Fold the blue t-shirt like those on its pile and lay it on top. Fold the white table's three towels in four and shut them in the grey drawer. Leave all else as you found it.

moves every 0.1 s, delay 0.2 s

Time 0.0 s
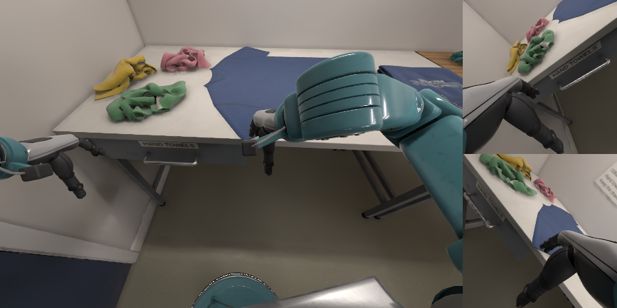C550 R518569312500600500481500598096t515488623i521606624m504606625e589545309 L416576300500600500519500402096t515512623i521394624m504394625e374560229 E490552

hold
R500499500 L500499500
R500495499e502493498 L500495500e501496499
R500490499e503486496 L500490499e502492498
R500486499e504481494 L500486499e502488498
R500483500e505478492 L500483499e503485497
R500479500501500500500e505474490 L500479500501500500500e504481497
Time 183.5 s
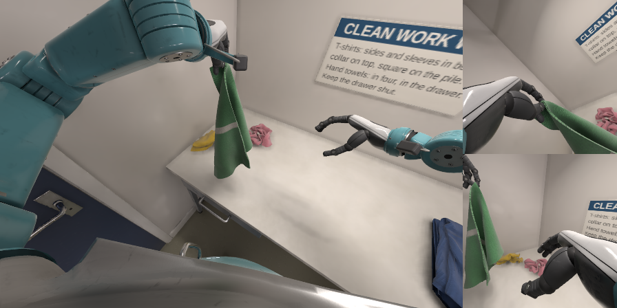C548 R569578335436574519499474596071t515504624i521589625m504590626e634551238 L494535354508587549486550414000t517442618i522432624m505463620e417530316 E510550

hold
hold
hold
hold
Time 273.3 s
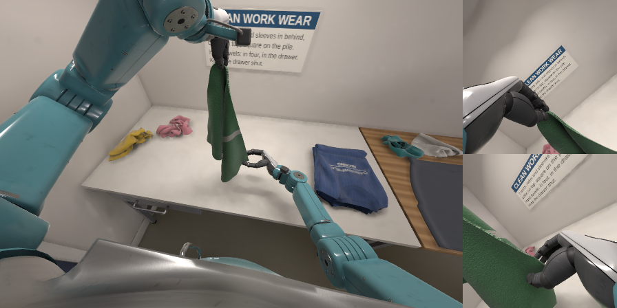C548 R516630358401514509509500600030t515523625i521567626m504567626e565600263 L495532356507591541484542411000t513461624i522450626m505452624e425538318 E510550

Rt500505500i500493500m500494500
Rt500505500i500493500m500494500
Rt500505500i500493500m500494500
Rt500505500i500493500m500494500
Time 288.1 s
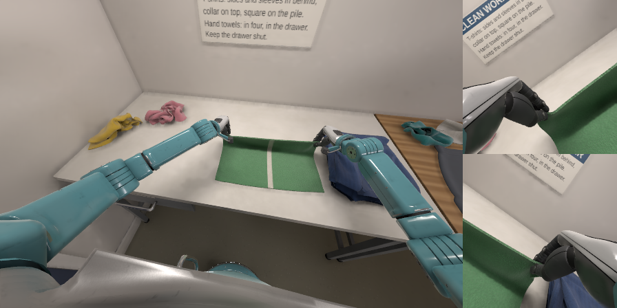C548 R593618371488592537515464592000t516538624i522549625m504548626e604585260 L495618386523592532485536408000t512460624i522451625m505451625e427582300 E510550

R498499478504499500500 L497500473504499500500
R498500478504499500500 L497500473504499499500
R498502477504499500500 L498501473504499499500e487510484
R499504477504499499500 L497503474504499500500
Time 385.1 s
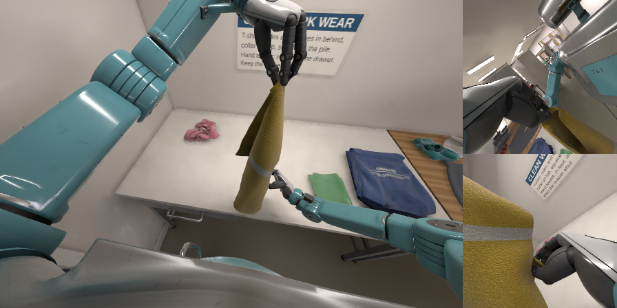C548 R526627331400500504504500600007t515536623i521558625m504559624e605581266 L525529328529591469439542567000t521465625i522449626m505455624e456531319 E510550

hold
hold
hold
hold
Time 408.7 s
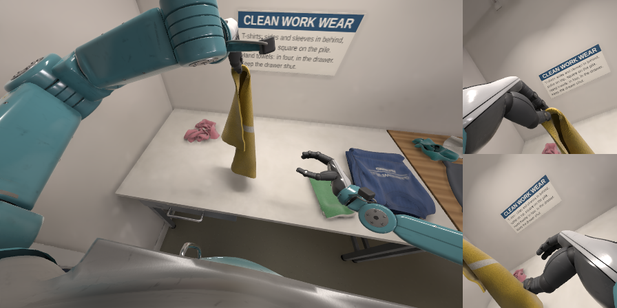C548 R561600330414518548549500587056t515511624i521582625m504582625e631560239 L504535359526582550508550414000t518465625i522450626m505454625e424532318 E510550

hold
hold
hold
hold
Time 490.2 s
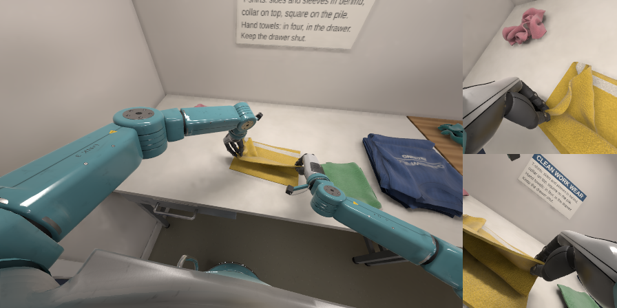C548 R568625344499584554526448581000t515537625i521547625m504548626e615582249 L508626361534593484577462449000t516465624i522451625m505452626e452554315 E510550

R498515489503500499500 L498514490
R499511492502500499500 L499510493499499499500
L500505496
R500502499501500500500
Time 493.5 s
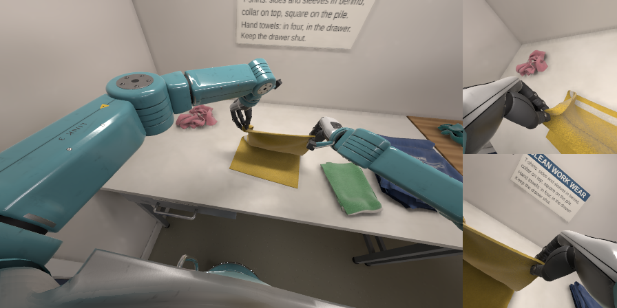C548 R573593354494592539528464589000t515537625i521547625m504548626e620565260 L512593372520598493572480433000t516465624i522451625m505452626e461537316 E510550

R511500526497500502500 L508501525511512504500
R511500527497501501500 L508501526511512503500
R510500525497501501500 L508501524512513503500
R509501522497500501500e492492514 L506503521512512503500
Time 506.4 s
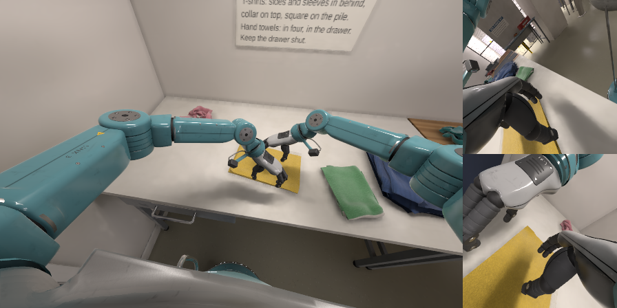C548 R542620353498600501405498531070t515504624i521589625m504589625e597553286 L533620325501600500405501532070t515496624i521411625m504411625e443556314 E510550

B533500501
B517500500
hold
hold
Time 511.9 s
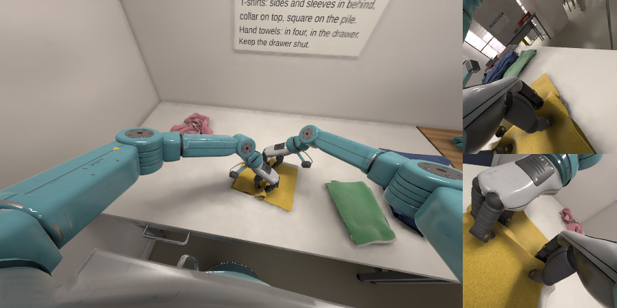C548 R542635353498600501405498531012t515529625i522556626m504556626e592563287 L534635326502600500405502532017t514474625i521444626m504442626e448565312 E510550

Rm500493499 Li500502500m500505500
Rt501512498i499493498m500497498 Lm500505500
Rt503526492i498484494m501493496 Lm500506500
Rt505538484i498476488m501488493 Lt501490498i499506497m500503498
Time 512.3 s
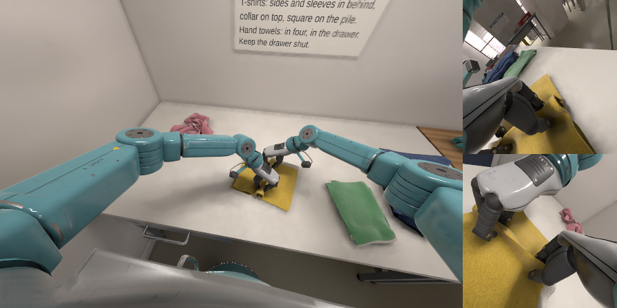C548 R542635353498600501405498531010t515528625i521553626m504552626e592563287 L534635326502600500405502532012t515477624i522451625m504448626e448565312 E510550

Rt505541480i498473486m501486492 Lt502475493i498516493m501507495
Lt504463487i497524488m501511493
Lt505461484i497525486m501513493
Rt505540481m501487493 Li497525486
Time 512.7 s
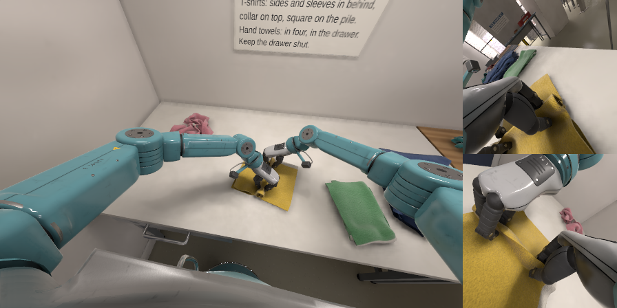C548 R542636353498600501405498531004t515531625i520550625m504550625e592563287 L534635326502600500405502532009t515474624i521451625m504449625e448565312 E510550

Rt505541481i497474486 Lt505462483m502513493
Lt505462483
Lt505461483m499514492
Rt505541480m500486493
R500502499 L498504500
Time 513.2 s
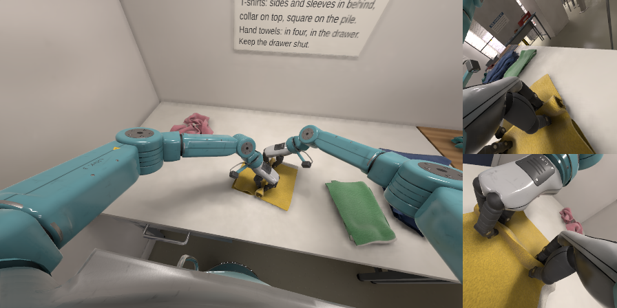C548 R542635353498600501405498531003t515532625i521549625m505550625e592563287 L534635326502600500405502532005t515472624i521453624m506451625e448565312 E510550

R500498499 L498499500
R501492500m500486492 L498493500t505461483
R501483500t505542480e508487501 L499484500m501515492e496488505
R500475500 L500476500e495483507
R500472500 L500473499t505461483
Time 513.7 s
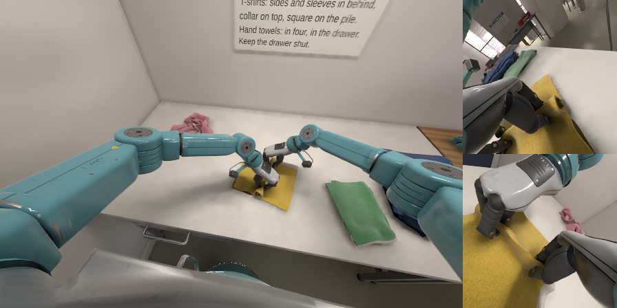C548 R542634353498600501405498531003t515531625i521549625m505549626e593562286 L533634325501600500405501532005t515471624i521453624m505450625e447564312 E510550

R500473500499500499500i496474485 L500473499499500499500t505460483m502515492
R501472501499500498500 L501471500499500498500
R502471500499500497500 L501471500499500497500t505460482
R502471499499500497500 L502472499499500497500t505460482
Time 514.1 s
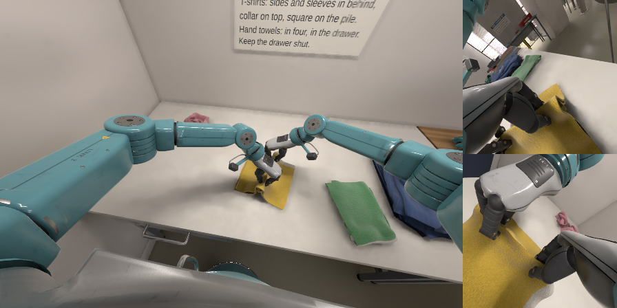C548 R542623353499600500405499532003t515532625i522549625m505549626e597554287 L533623325502600500405502532004t514471624i521453624m503451626e444558315 E510550

R503473499499500497500e504479502 L503473499499500497500
R504476499499500497500 L504476499499500497500
R505479498499500497500 L504479498498500497500e498490502
R508482496498500497500 L508482496498500496500
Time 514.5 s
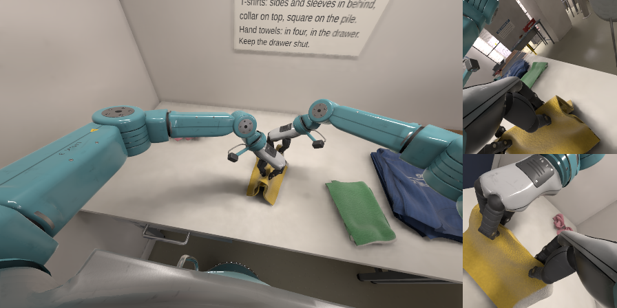C548 R543611352503600499405503532003t515531625i521549625m505549626e599546287 L534611325506600499405506532004t515471624i521453625m504451627e442553316 E510550

R512483494498500496500 L513483493498500495500
R518485491498500495500 L518485490498500495500
R522486488498500495500 L522487488498500495500
R525489486498500495500 L524490486498500495500
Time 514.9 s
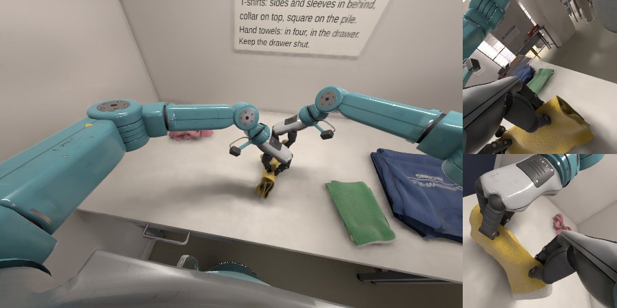C548 R546604351507600498405508532003t515531625i521549625m505549626e602540287 L537604324511599497406511531004t515471624i521453625m504450627e442550317 E510550

R525492486498500495500 L525492486498500495500
R524495487498500494500 L524495486498500494500t505460482
R522498488498500494500e510491491 L522498487498500494500e513504498
R521500488497500495500e509492492 L521500487499500494500
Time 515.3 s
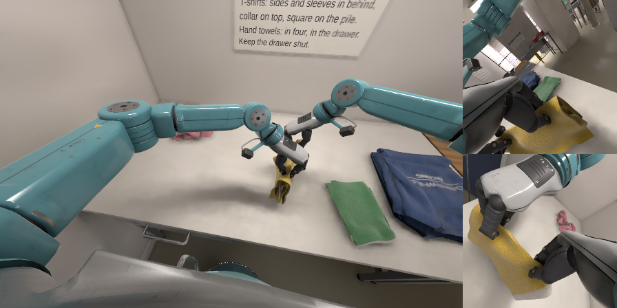C548 R556598346514599495406515532003t515531625i521549625m505549625e609536282 L547598319518598494407519531004t515471624i521453625m504450627e448551317 E510550

R522500488497500495500 L522500488499500494500
R522501487498500494500 L522501487498500494500
R522501487498500494500 L522502487498500494500
R522502486498500494500 L522502486498500494500
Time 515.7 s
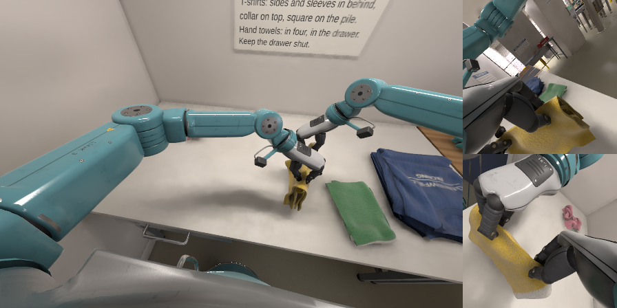C548 R567597340523597492408524531003t515531625i521548625m505549625e613533278 L558597312527596491409528530004t515470624i521453625m504450627e454553315 E510550

R522503487498499495500i496475486 L522503487498500495500
R518503489498500496500 L518503489498500496500
R513502492498500496500 L513502492499500496500
R506501496 L506501496m502517490
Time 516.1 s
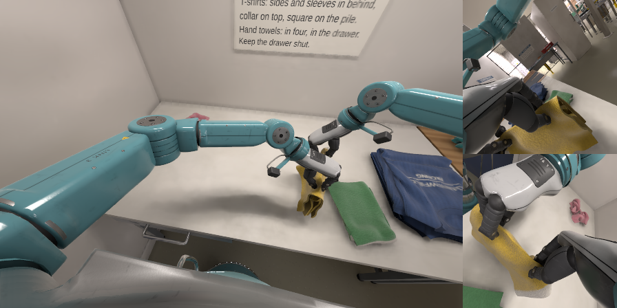C548 R576598335530595490410532530003t515531625i521548625m505548625e618532273 L567598307533594489411535530004t515470624i521452625m504450627e460558313 E510550

R502500499
L500500499
hold
hold
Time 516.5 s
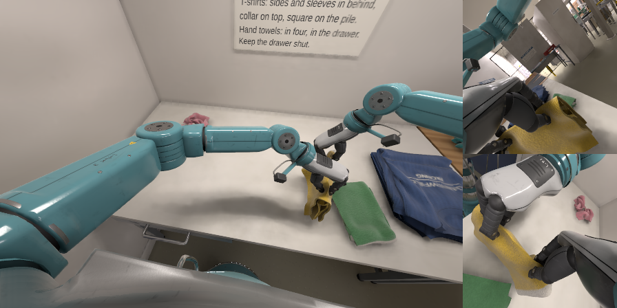C548 R581599332534593489411536529003t515531625i521548625m505548625e619532272 L571599305537592488413539529004t514470624i521452625m503450628e463560311 E510550

hold
hold
R499500500 L499500500
hold
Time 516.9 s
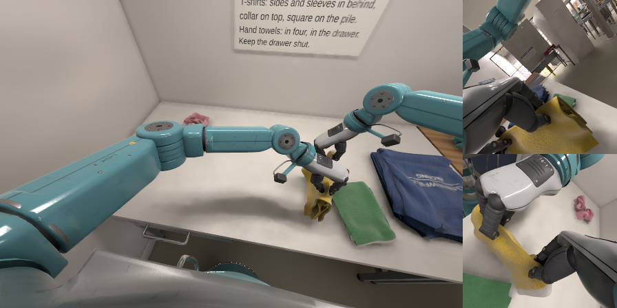C548 R581599332534593489411536529003t515531625i521548625m505548625e619532272 L571599305537592488413539529004t514470624i521452625m503450628e463560311 E510550

R499500500
hold
hold
hold
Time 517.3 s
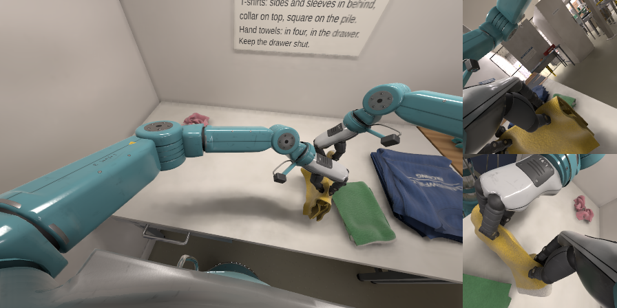C548 R580599332534593489411536529003t515531625i521548625m505548625e619532272 L571599305537592488413539529004t514470624i521452625m503450628e463560311 E510550

hold
hold
hold
hold
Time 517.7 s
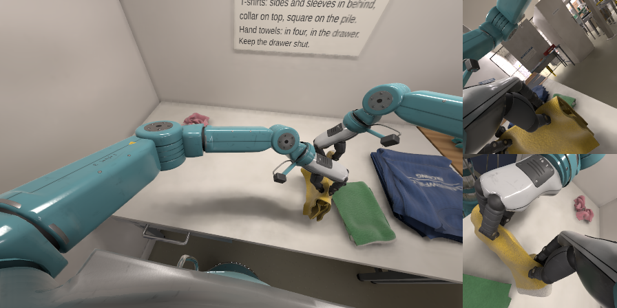C548 R580599332534593489411536529003t515531625i521548625m505548625e619532272 L571599305537592488413539529004t514470624i521452625m503450628e463560311 E510550

hold
hold
hold
hold
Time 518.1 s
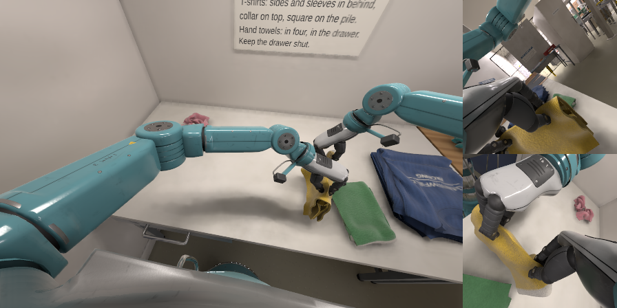C548 R580599332534593489411536529003t515531625i521548625m505548625e619532272 L571599305537592488413539529004t514470624i521452625m503450628e462560311 E510550

hold
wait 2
R502499499499500498500 L502500499499500498500
R504499499499500496500 L504500498498500496500
R505500498498500494500e497494503 L506500497498500493500
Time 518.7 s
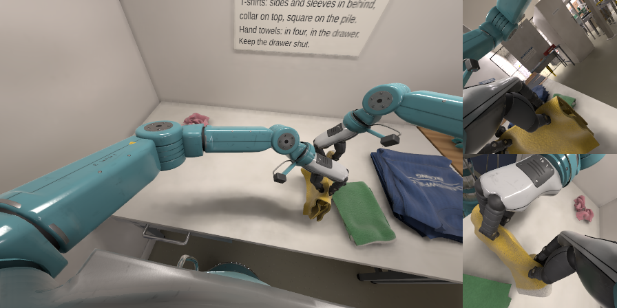C548 R580599332534593488411536529003t515531625i521548625m505548625e619532272 L571599305537592488413539529004t514470624i521452625m503450628e462560311 E510550

R507500497497500492500e495492505 L507499496497500491500
R508500496497500490500 L508499496497500491500e501514493
R508500496497500490500 L508500496497500491500e502513493
R509500497497500491500t505544479m501487493 L509501496497500491500e503515492
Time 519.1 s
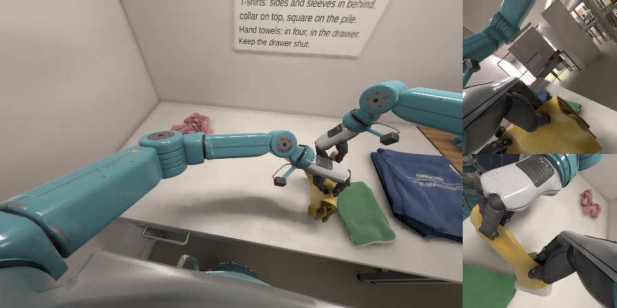C548 R583598331543589485415545528003t515530626i521548625m505548625e618530273 L574598303546587485417549528004t514470624i521452625m503449628e463565309 E510550

R509499497497500491500 L509500497497500491500e503516491
R507499497497500493500 L507500497497500492500e503513492
R504500498498500495500 L504500498498500494500
R503500499499500497500 L502500499
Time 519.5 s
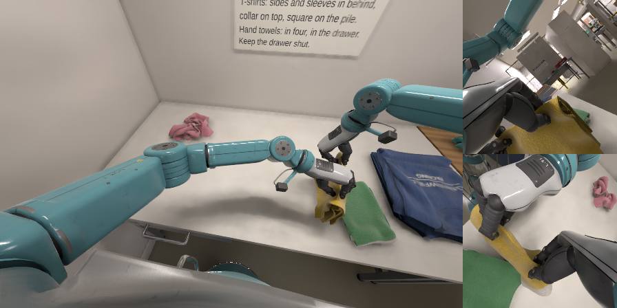C548 R587598329554582482422557526002t515530626i521547625m504547625e616528275 L578598302557580481424560525004t514469624i521452625m503449628e464570306 E510550

hold
hold
hold
hold
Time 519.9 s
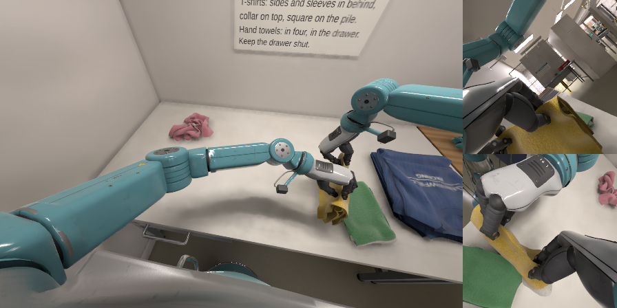C548 R589598329557580481424560525002t515530626i521547625m503546624e615527275 L579598301560578480426563525004t514469624i521452625m503449628e464573305 E510550

hold
hold
hold
hold
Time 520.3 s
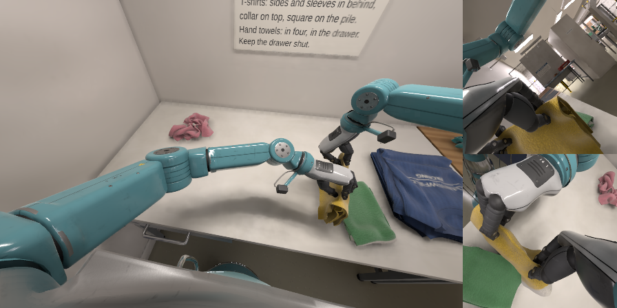C548 R589598329557580481424560525002t515530626i521547625m503546624e615527275 L579598301560578480426563525004t514469624i521452625m503449628e464573305 E510550

hold
hold
hold
hold
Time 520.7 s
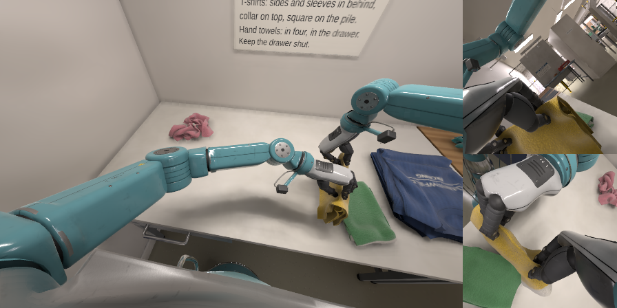C548 R589598329557580481424560525002t515530626i521547625m503546624e615527275 L579598301560578480426563525004t514469624i521452625m503449628e464573305 E510550

hold
hold
hold
hold
R498502501 L498503500
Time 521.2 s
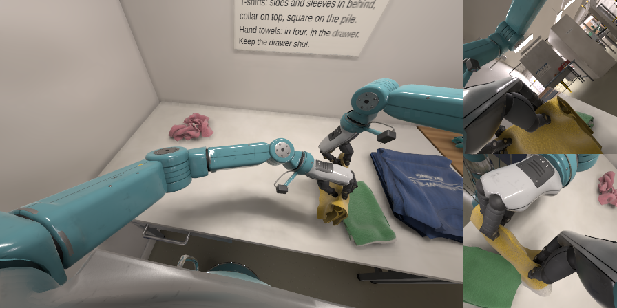C548 R589598329557580481424560525002t515530626i521547625m503546624e615527275 L579598301560578480426563525004t514469624i522452625m503449628e464573305 E510550

R495504502 L496506501e496501501
R492506503 L493509502e494500502
R491508503 L490511503
R490509503 L489512504
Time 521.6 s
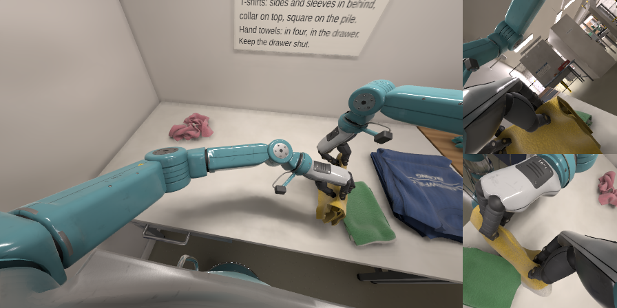C548 R587599329557580481424560525002t515530626i521547625m503546624e615528276 L578600302560578480426563525004t514469624i522452625m503449628e464573305 E510550

R489508504 L489512503
R488507505 L488512504
R487508505 L487510504
R487508505 L486509504
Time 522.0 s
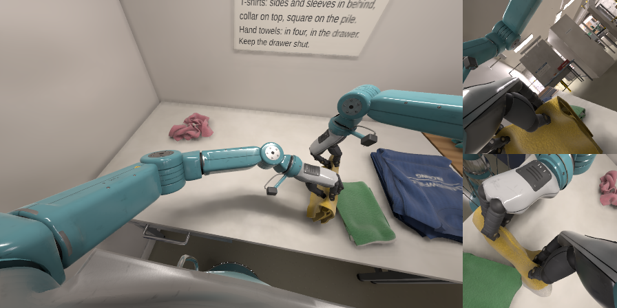C548 R583603331557580481424560525002t515530626i521547625m503546624e612530279 L574605303560578481426563525004t514469624i521452625m503449628e460575304 E510550

R487508505 L486509504
R487508505 L487509504
R487508505 L487510504
R487509505 L487509504
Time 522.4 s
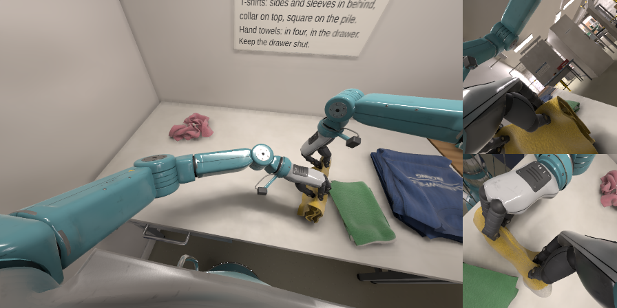C548 R577606332557580481424560525002t515530626i521547625m504546624e608532282 L568609305560578481426563525004t514469624i521452625m503449628e455578303 E510550

R487510504e489502508 L487510504
R488510504 L488510503
R489510505 L488510503e491503499
R489512504 L488510503
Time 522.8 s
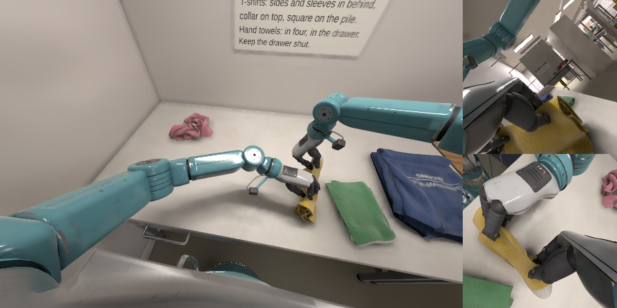C548 R571610334557580481424560525002t515530626i521547625m503546624e604534286 L563613307560578481426563525004t514469624i521452625m503449628e451581302 E510550

R490511504 L489511504
R491509503 L491509503
R494507503 L494506502
L497503501
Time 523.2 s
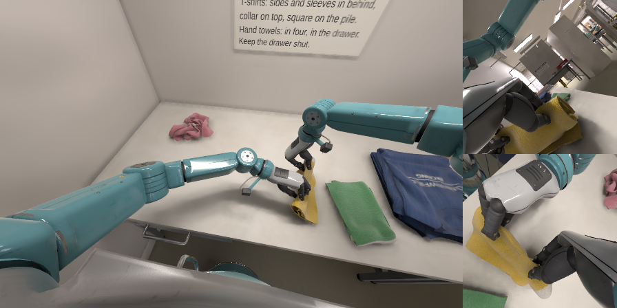C548 R567615336557580481424560525002t515530626i521547625m503546624e599536288 L558616308560578481426563525004t514469624i521452625m503449628e448583301 E510550

R499501500
R500500500
L500500499
hold
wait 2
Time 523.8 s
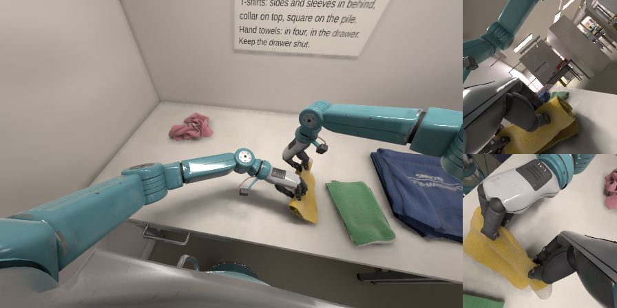C548 R566616336557580481424560525002t515530626i521547625m503546624e598537289 L557618309560578481426563525004t514469624i521452625m503449628e447584301 E510550

R500496500 L500495500
R500490500500499500500 L500489499499499500500
R501485499 L501483499500499501500
R501481499500499501500 L502479498500499501500
R502480499500499502500 L502478497500499501500
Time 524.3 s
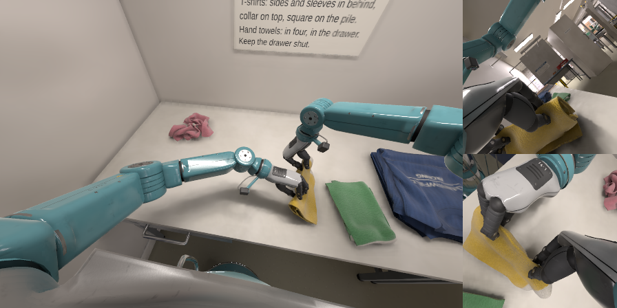C548 R566614336557580482424560525002t515530626i521547625m503546624e598537289 L557615309559578481426563524004t514469624i521452625m503449628e446583301 E510550

R502480498500498501500 L503478497500498501500
R502480497501498501500 L504479497501498501500e498479513
R503480497501498501500 L505479496501498501500e500478513
R506480496500498501500 L508479495500498501500
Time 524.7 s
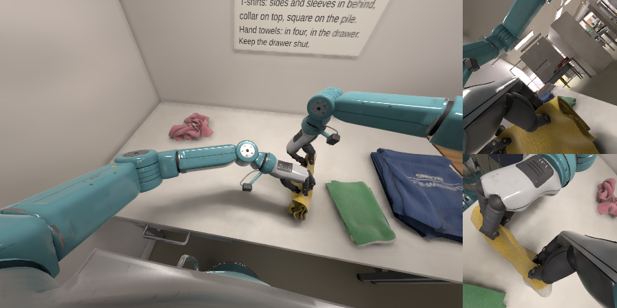C548 R566606336555582483422558524002t515530626i521547625m503547625e601533287 L558606308558579483424561523004t514469624i521452625m503449628e444577306 E510550

R508480495500497501500t505545479 L511478494500497501500
R510480494500497502500 L513480493500497501500
R511483493500496502500e511488490 L514483492500497501500
R512489492500496501500e511492490 L516488491500497501500
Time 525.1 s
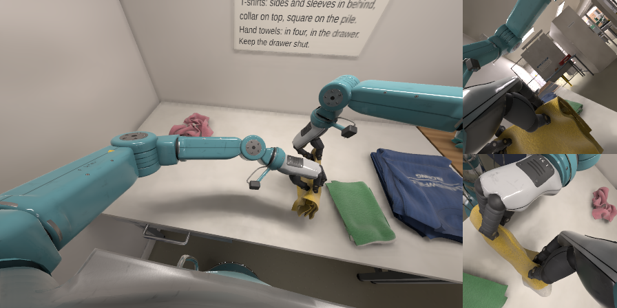C548 R569597334554583486420556521002t515530626i521547625m503547625e605529284 L562597306557581485422559520004t514469624i521452625m503449628e445567311 E510550

R513493492500497500500e512497489 L517493491501497501500
R514497491499497500500e512500489 L518497490500497500500
R515498490500497500500e512500489 L518498490500496500500
R513499491500497500500e511499489 L515499490500497500500
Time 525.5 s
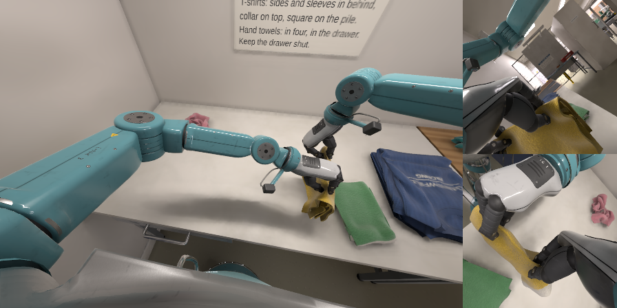C548 R574593331553584489418554517002t515530626i521547625m503547625e610526280 L569593302556582488420557517004t514469624i521452625m503449628e451556315 E510550

R510499493e507499493 L512499493500498500500
Re502499498 L506500497
R501500499
R500500500
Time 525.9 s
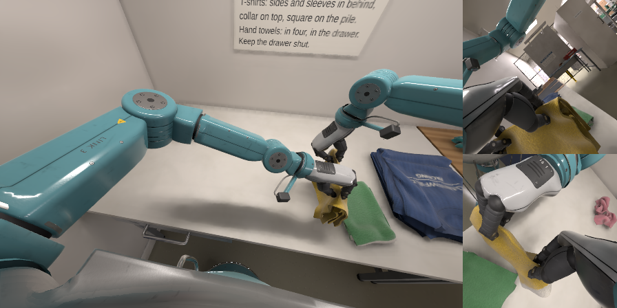C548 R579592327553584491417554515002t516530626i521547625m503547625e615525276 L575592299556582490419557514004t514469624i521452625m503449628e460545316 E510550

hold
hold
hold
hold
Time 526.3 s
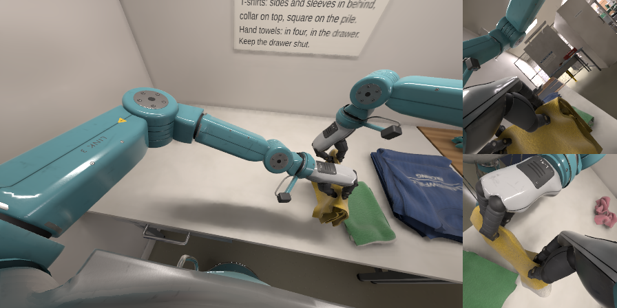C548 R579592327553584491417554515002t516530626i521547625m503547625e615525275 L575593299556582490419557514004t514469624i521452625m503449628e461545316 E510550

hold
hold
B500496500
B499485500
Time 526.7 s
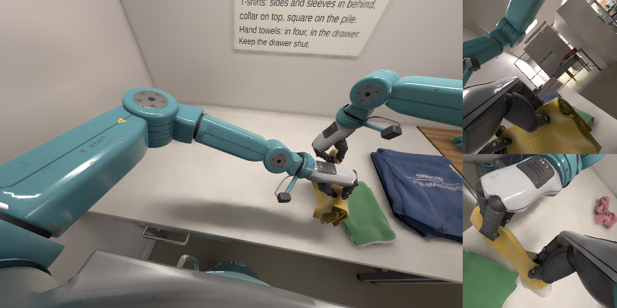C548 R579592327553584491417554515002t516530626i521547625m503547625e615525275 L575593299556582490419557514004t514469624i521452625m503449628e461545316 E510550

R501500500500499500500 B499470500
B500457499
B500449499
B500446499
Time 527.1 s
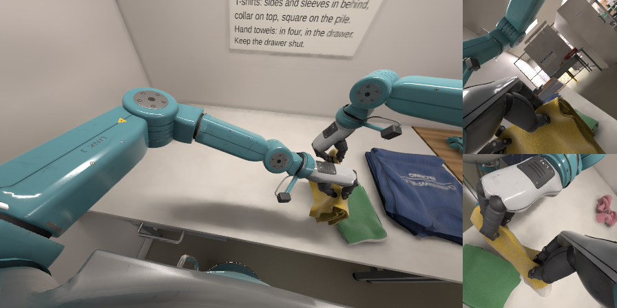C548 R580592327554584491417555514002t516530626i521547625m503547625e613525276 L575592299557582490419557514004t514469624i521452625m503449628e459545316 E510550

B500449499
B500457499
B500469500
B500484500
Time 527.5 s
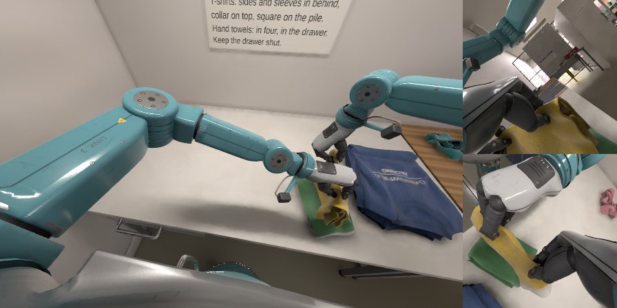C548 R579592327553584491417554514002t516530626i521547625m503547625e612525276 L574593299556582490419557514004t514469624i521452625m503449628e458545316 E510550

L497499500
hold
hold
hold
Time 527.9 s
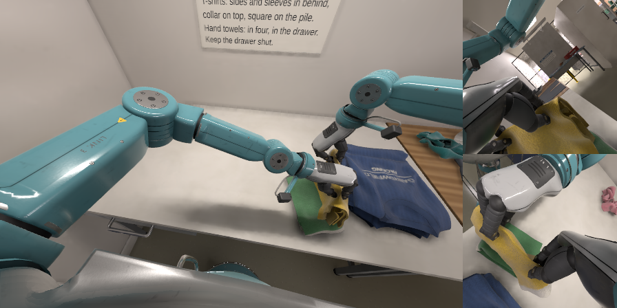C548 R579592327553584491417554514002t516530626i521547625m503547625e615525275 L574593299556582490419557514004t514469624i521452625m503449628e460545316 E510550

hold
R500500500
hold
hold
